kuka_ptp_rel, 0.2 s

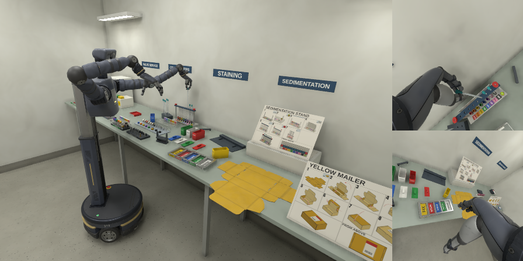R joints 9 120 21 118 109 -69 37, 425 -331 496, 0 0 -100, 100 0 0, 96, tips 15 -12 123, 21 106 124, 4 106 125, -13 107 122, -28 104 102. L joints 87 25 -25 36 17 -88 18, 736 439 393, -6 0 -100, -87 -49 6, 5, tips 13 -36 126, 23 -54 125, 5 -57 126, -10 -41 60, -21 -40 54. Torso joints 777. Base. Camera 512 -1730 777, 14 92 -36, 99 -14 2

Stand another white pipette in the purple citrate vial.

R: PTP_REL {A1 -0.10, A2 0.07, A3 0.05, A4 -0.04, A5 0.02, A6 0.04, A7 0.00}
L: PTP_REL {A1 -1.07, A2 0.19, A3 0.18, A4 0.70, A5 0.07, A6 0.33, A7 0.25}
L: GRIP(0.0)
